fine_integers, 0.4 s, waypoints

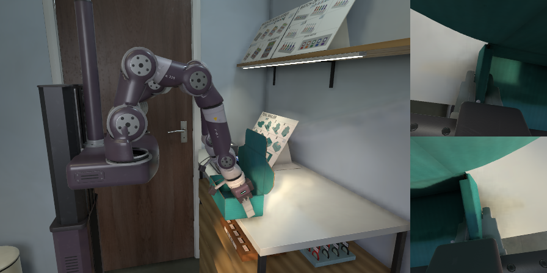R 453 -159 902, 39 -1 -92, -1 -100 0, 13. L 459 65 918, 41 0 -91, 0 -100 0, 13. Base. Camera 115 -953 1363, 22 95 -22, 98 -22 0
45328,-15915,90234,30717,-102,6324,1311,45910,6500,91834,-30703,32,-6626,1342,0,0,0

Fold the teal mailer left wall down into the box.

45263,-15609,89248,30690,-119,6701,1011,45850,6301,90833,-30572,25,-6621,1044,-10,0,-1
